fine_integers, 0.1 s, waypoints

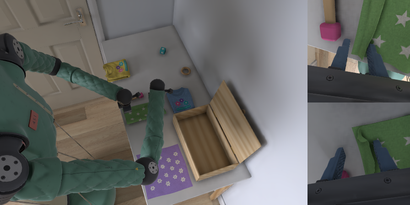R 691 247 803, 0 20 -98, 1 -98 -20, 52. L 503 240 802, 1 21 -98, 0 -98 -21, 32. Base. Camera 451 -537 2155, 14 49 -86, 96 -29 -1
69085,24680,80336,-29384,-85,58,5160,50281,24009,80230,-29288,-25,-132,3194,0,0,0

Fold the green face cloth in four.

69108,25191,80316,-29380,-80,50,5160,50227,24311,80209,-29354,-27,-98,2801,-2,-19,1
